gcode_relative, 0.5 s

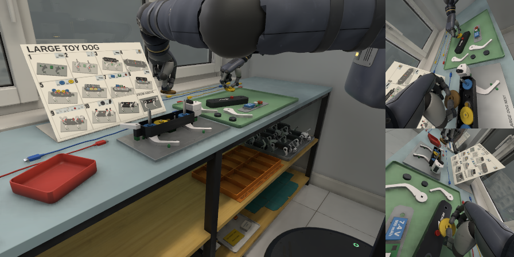R 488 -403 795, 3 -4 -100, 77 63 0, 3, tips 18 34 107, 18 59 108, 6 45 63, -10 43 56, -22 42 51. L 618 -1 858, 5 0 -100, -13 99 0, 3, tips 18 -33 106, 19 -59 108, 7 -44 67, -10 -41 60, -21 -40 54. Base. Camera 337 670 1024, 27 -89 -37, -96 -29 2

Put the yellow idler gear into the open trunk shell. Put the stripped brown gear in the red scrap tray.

T1 G91 G1 X36.5 Y115.3 Z21.7 A0.8 B0.6 C-0.4 S0.2
T2 G91 G1 X22.3 Y61.4 Z-0.4 A-0.4 B0.5 C20.3 S0.4
